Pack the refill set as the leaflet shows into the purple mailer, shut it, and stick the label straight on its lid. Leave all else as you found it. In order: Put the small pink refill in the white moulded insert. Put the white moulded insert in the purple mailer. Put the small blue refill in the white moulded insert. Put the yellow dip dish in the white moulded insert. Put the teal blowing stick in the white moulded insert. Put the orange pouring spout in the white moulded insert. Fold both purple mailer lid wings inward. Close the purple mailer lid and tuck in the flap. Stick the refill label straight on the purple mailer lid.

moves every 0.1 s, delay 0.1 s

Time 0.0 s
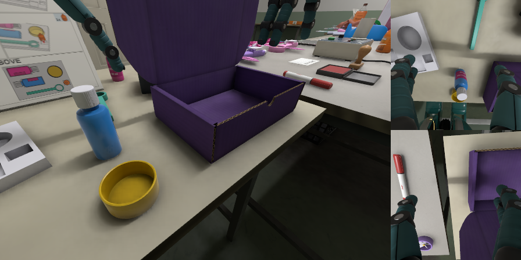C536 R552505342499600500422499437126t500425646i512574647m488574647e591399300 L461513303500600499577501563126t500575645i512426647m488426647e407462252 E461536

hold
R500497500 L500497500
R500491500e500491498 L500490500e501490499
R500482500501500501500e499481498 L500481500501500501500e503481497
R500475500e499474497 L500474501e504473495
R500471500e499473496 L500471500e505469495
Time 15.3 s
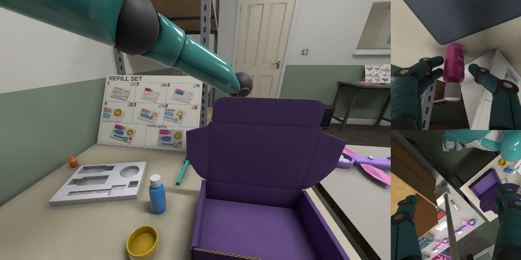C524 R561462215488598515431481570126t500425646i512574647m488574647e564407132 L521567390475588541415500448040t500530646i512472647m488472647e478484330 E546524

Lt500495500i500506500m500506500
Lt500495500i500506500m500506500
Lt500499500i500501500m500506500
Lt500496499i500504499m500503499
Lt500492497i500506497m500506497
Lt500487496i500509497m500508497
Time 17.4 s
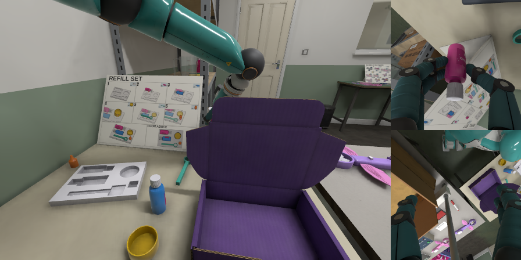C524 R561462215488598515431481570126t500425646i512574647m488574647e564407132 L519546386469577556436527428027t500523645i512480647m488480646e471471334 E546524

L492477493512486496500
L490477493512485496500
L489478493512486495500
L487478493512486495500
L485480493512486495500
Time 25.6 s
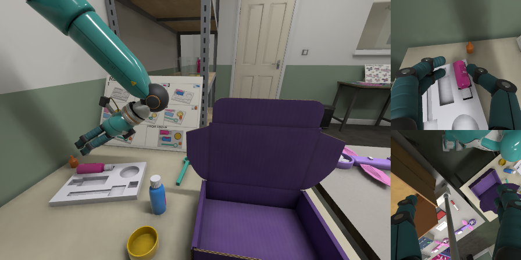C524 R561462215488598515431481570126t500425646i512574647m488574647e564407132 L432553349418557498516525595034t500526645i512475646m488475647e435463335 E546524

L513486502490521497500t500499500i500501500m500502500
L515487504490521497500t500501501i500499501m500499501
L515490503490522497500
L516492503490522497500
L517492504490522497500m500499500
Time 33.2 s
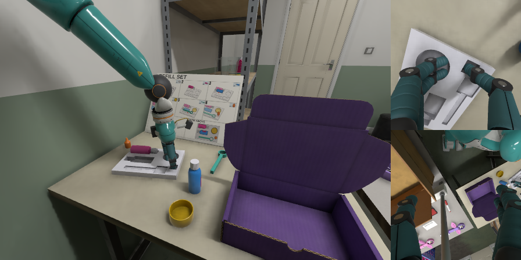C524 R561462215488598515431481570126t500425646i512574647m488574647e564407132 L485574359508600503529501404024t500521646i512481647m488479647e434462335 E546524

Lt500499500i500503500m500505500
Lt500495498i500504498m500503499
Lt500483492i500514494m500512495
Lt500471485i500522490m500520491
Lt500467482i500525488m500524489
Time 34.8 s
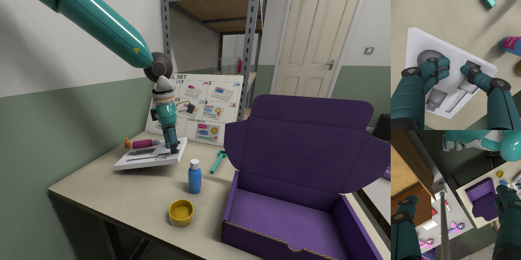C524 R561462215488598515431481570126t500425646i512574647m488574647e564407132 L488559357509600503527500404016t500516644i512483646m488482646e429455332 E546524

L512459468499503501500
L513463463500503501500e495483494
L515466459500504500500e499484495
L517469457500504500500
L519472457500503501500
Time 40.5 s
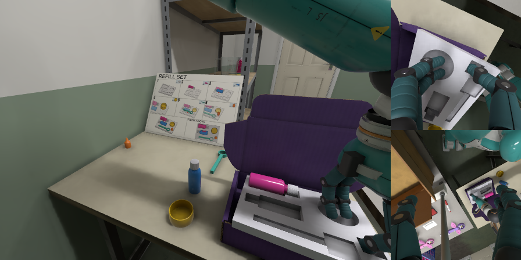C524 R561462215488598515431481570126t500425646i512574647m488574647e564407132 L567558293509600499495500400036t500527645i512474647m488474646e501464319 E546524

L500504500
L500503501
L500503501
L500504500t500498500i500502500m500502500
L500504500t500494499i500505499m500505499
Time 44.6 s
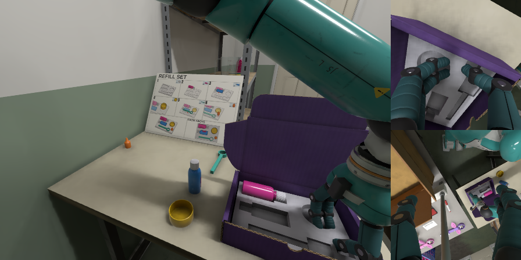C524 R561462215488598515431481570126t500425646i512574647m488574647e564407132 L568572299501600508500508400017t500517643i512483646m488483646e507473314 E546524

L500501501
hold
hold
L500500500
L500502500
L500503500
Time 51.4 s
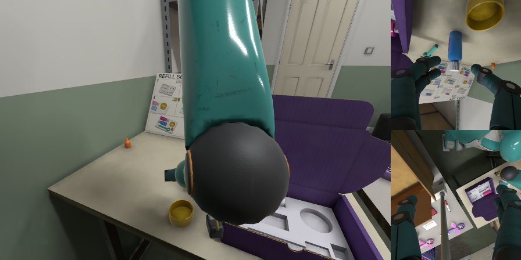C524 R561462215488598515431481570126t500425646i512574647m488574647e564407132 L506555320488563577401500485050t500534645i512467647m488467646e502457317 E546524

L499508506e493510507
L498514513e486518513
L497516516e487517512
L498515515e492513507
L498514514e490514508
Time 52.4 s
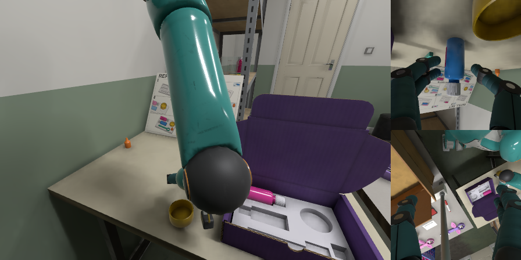C524 R561461215488598515431481570126t500425646i512574647m488574647e564407132 L504566331488563577401500485050t500534645i512467647m488467646e493468325 E546524

hold
L500500500
Lt500496500i500504500m500504500
Lt500495500i500505500m500505500
Li500505500
Lt500495500i500505500m500505500
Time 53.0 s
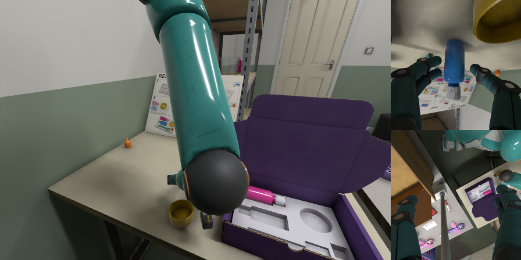C524 R561462215488598515431481570126t500425646i512574647m488574647e564407132 L504567332488563577401500485047t500533645i512469647m488468646e493469325 E546524

Lt500495500i500505500m500505500
Lt500495500i500505500
Lt500495500i500505500m500504500
Lt500495500i500505500m500505500
Lt500495500i500502500
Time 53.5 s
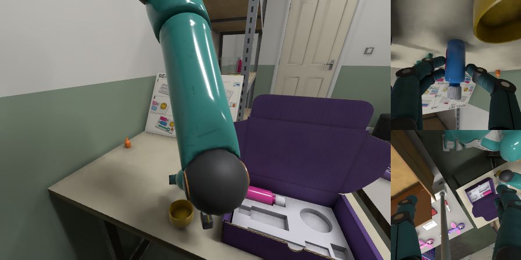C524 R561462215488598515431481570126t500425646i512574647m488574647e564407132 L504567332488563577401500485033t500525645i512476647m488475646e493469325 E546524

Lt500499500m500499500
Lt500496498i500504498m500502499
Lt500492497i500507498m500506498
Lt500489496i500510497m500509497
Lm500508498
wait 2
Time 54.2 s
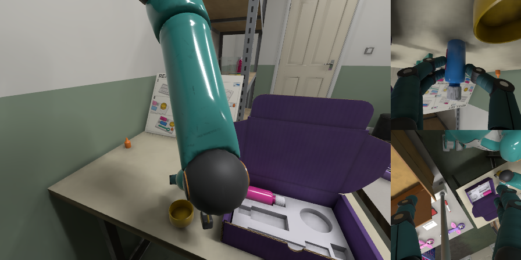C524 R561462215488598515431481570126t500425646i512574647m488574647e564407132 L504567332488563577401500485028t500523645i512478646m488477646e493469325 E546524

L500489500499499498500
L499477499497498497500
L500468498493495493500
L500465496489492490500
L503464495487491489500
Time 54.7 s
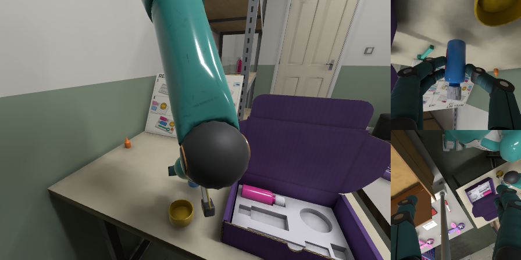C524 R561462215488598515431481570126t500425646i512574647m488574647e564407132 L504559331489568573402504481028t500523645i512478646m488477646e487460328 E546524

L505465494487491489500
L507466493487491488500
L510467492487491488500
L513469490488491489500
L516471489488491489500
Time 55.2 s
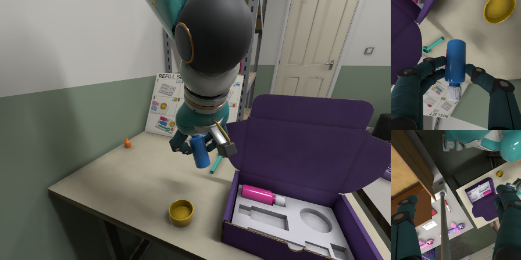C524 R561462215488598515431481570126t500425646i512574647m488574647e564407132 L508540327495585553410519462028t500523645i512478646m488477646e466441331 E546524

L520475488487491488500
L523478487487491488500
L526486485487491489500
L528494484487491488500e500499500
L528504485487492488500
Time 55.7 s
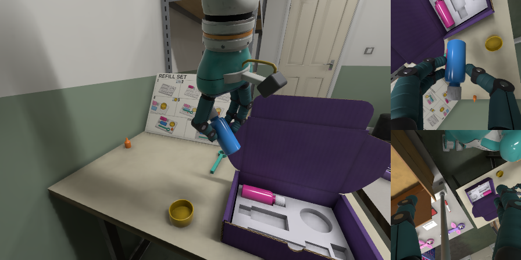C524 R561462215488598515431481570126t500425646i512574647m488574647e564407132 L518529320506594534421526444028t500523645i512478646m488477646e457436330 E546524

L527511487487492488500
L523519488487491488500
L521525490487491488500
L518529492487491488500
L515530495487491488500
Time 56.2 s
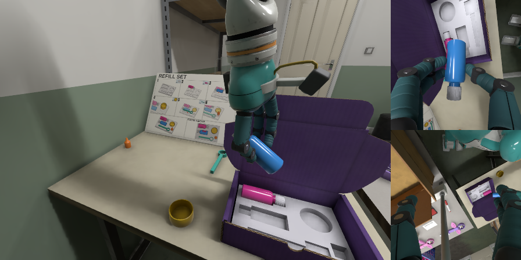C524 R561461215488598515431481570126t500425646i512574647m488574647e564407132 L534536312525596511440525424028t500523645i512478646m488477646e459443333 E546524

L512532497487491488500
L509533498487492488500e491531506
L506535499488492488500e490533505
L504535500490493490500
L501533501494496494500
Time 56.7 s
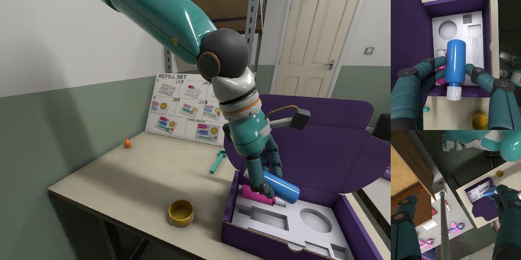C524 R561462215488598515431481570126t500425646i512574647m488574647e564407132 L540551310543590496456517412028t500523645i512478646m488477646e456460336 E546524

L500527501
L500516500
hold
hold
hold
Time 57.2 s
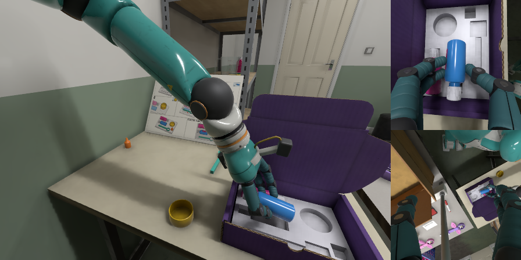C524 R561462215488598515431481570126t500425646i512574647m488574647e564407132 L541564310550586492462514408028t500523645i512478646m488477646e455470337 E546524

L499504500499499497500
L498508501498499495500
L498509501
L500508501499500498500
L501508499
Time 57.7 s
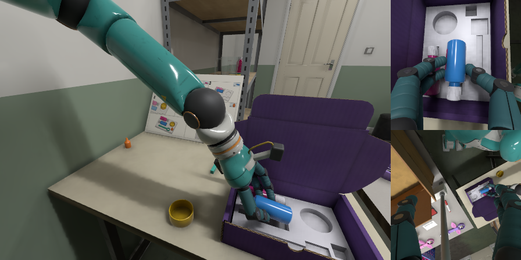C524 R561462215488598515431481570126t500425646i512574647m488574647e565407132 L541567310554584491464514408028t500523645i512478646m488477646e453474337 E546524

L500508500
L500504500
L500501500
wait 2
Lt500492498i500507498m500506499
Lt500497500i500502500m500502500
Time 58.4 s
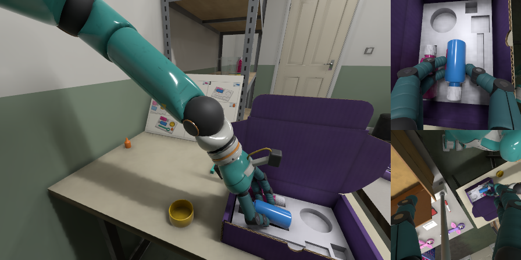C524 R561462215488598515431481570126t500425646i512574647m488574647e564407132 L541570310555583491464514408028t500523645i512478646m488477646e453477336 E546524

Lt500501500i500499500m500499500
Lt500502500i500498500m500498500
Lt500503500i500497500m500497500
hold
Lt500502500i500497500
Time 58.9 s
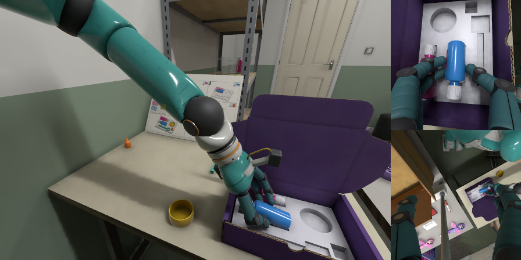C524 R561462215488598515431481570126t500425646i512574647m488574647e564407132 L541570310555583491464514408032t500525645i512476647m488475647e453477336 E546524

hold
L500498500
L500489500
L500477500
L500469500t500501500m500499500e498472501
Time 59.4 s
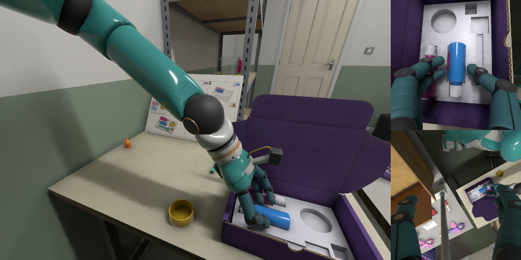C524 R561462215488598515431481570126t500425646i512574647m488574647e564407132 L541568310555583491464514408036t500527645i512473647m488474647e452475337 E546524

L500467500
L500470500
L499477500
L500487500
L500496500
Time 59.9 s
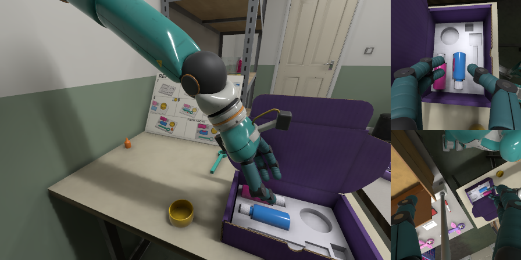C524 R561462215488598515431481570126t500425646i512574647m488574647e564407132 L541552310555583491464514408038t500528645i512473647m488473647e450462337 E546524

hold
hold
L493492497499493503500t500496500i500505500m500504500
L485484494497486507500t500495500m500505500
L480483493496483508500t500495500i500505500m500505500
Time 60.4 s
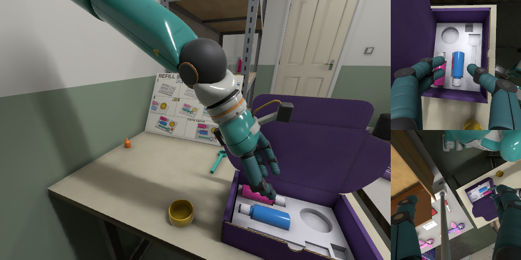C524 R561462215488598515431481570126t500425646i512574647m488574647e564407132 L539550310554584492467512406037t500528645i512474647m488474647e449461336 E546524

L477487494496482508500t500495500i500505500m500505500
L476491496496482507500t500498500i500501500m500502500
L475493498496482507500t500496499i500503499m500503499
L474496501496483508500t500498500i500502500m500503500
L474498504496483508500t500497499i500503499m500503499e489491497
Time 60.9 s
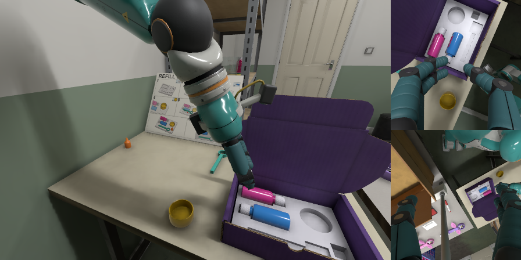C524 R561462215488598515431481570126t500425646i512574647m488574647e564407132 L527543307542591502499503400025t500521645i512480647m488480646e442457336 E546524

L474501506496483508500t500494498i500505499m500505499
L475504506495483508500t500499500i500501500m500501500
L475507506495482508500t500496499i500503499m500503499
L476507507496482508500t500503502i500499501m500498501
L477509508496483508500t500502501i500499501
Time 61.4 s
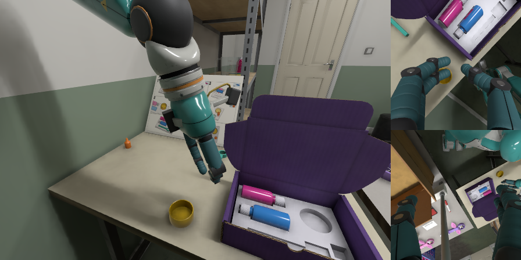C524 R561462215488598515431481570126t500425646i512574647m488574647e564407132 L512545310528596506532496405017t500517644i512483646m488483646e436455334 E546524

L478512508496483507500m500498501
L478514507496483507500
L479515507496483508500
L481517507496483508500
L483519506496482508500e503505502
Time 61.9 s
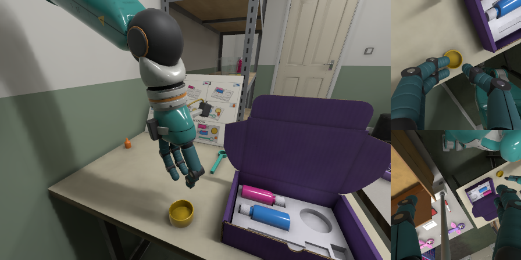C524 R561462215488598515431481570126t500425646i512574647m488574647e564407132 L500551314512599505561496421020t500519645i512482647m488482646e432457334 E546524

L485520505496483507500e506506502
L488519504497485506500
L493512503498491504500
L498504501
hold
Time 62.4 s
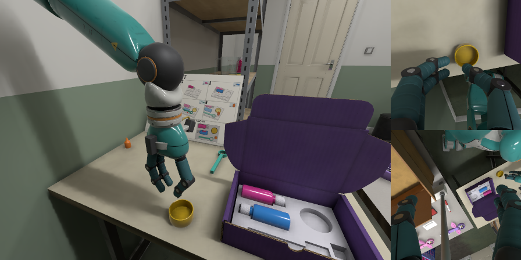C524 R561462215488598515431481570126t500425646i512574647m488574647e564407132 L492561316500600500581500441020t500519645i512482647m488482646e433460334 E546524

hold
L501510500
L501519501
L500522500
L501519501
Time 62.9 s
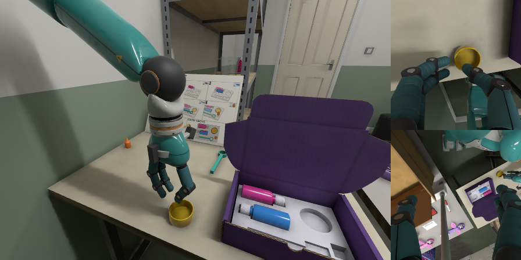C524 R561462215488598515431481570126t500425646i512574647m488574647e564407132 L492566316500600500580500440020t500519645i512482647m488482646e435462335 E546524

L500518500
L500515500
L500509500
hold
hold
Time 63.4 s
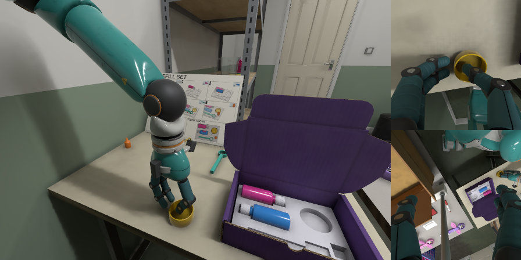C524 R561462215488598515431481570126t500425646i512574647m488574647e564407132 L492573316500600500580500440020t500519645i512482647m488482646e438468336 E546524

hold
Lt500495500i500505500m500505500
hold
Li500506500
Lt500495500i500506500m500505500
Lt500495500i500506500m500505500
Li500506500
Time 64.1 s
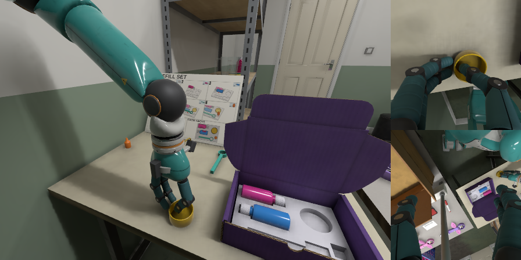C524 R561462215488598515431481570126t500425646i512574647m488574647e564407132 L492573316500600500580500440009t500514645i512488647m488487646e438468336 E546524

Lt500495500i500506500m500505500
Lt500495500m500505500
Lm500505500
Lt500498499i500503499m500502499
Lt500495497i500506497m500504498
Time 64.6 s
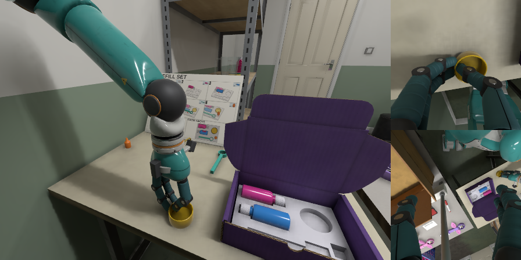C524 R561462215488598515431481570126t500425646i512574647m488574647e564407132 L492573316500600500580500440000t500508646i512494648m488492647e438468336 E546524

Lt500492495i500508496m500506496
Li500507496
L500494500501499500500t500491496i500507497m500507497
L501484499501498500500m500506498
L502472499500495500500
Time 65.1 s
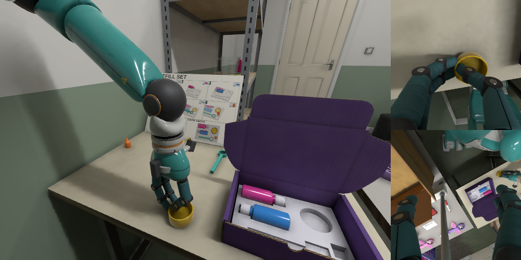C524 R561462215488598515431481570126t500425646i512574647m488574647e564407132 L492572316500600500581500441000t500508645i512495646m488493646e437467336 E546524

L503463498499491500500e492477497
L505456498500487500500
L507451498500485500500
L510448498500484500500
L513448498500484501500
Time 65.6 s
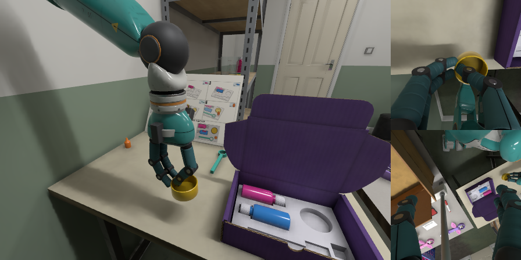C524 R561461215488598515431481570126t500425646i512574647m488574647e564407132 L495551315500600501590500457000t500507645i512495647m488493646e432456334 E546524

L520453496499484501500
L529460493499484500500e523484500
L538471488500484500500e539487502
L545484483500484500500
L548495480500484500500
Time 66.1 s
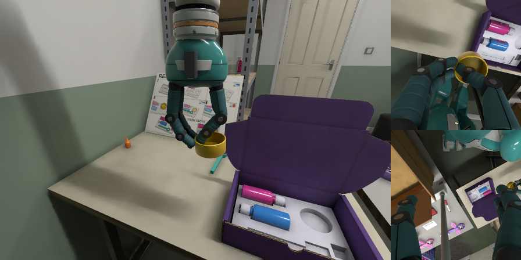C524 R561462215488598515431481570126t500425646i512574647m488574647e564407132 L508528312500600501599500486000t500507645i512495647m488493646e440447333 E546524

L549501479500484500500
L549506478500484500500
L549509478500484500500e555506491
L548512481500484499500e552507487
L548516484500484499500e548511485
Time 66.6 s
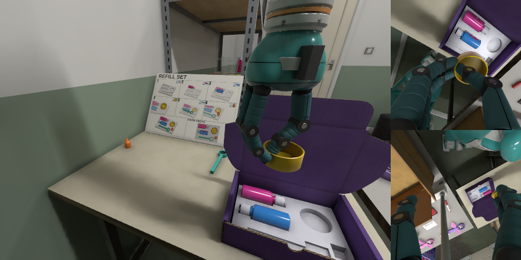C524 R561462215488598515431481570126t500425646i512574647m488574647e564407132 L535529301499600500599501516000t500507645i512495647m488493646e471449332 E546524

L545523491500484499500
L540531501500484499500
L531538511500486499500
L523544517500490499500
L515543518500494499500
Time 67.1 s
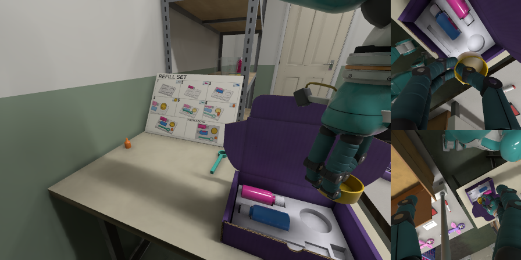C524 R561462215488598515431481570126t500425646i512574647m488574647e564407132 L557543299499600500590501544000t500507645i512495647m488493646e492460325 E546524

L509538514
L504533510t500492497m500507497
L501530504
L500521501
L500509500
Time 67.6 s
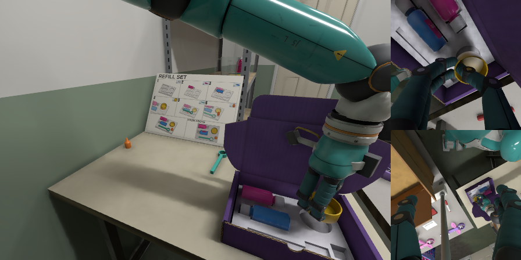C524 R561462215488598515431481570126t500425646i512574647m488574647e564407132 L562563305499600500587501549000t500507645i512495647m488493646e497473322 E546524

hold
hold
L501504502499499503500
L502507504498499505500
L501505502498500504500
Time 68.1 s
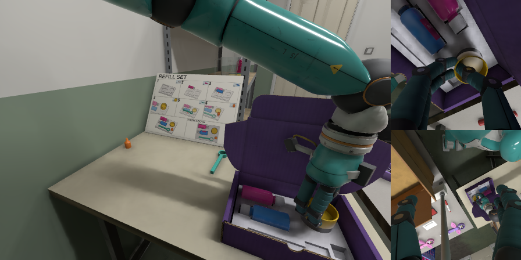C524 R561462215488598515431481570126t500425646i512574647m488574647e564407132 L562566306498600500587502549000t500507645i512495647m488493646e498476321 E546524

hold
hold
L500500500
hold
L500503500
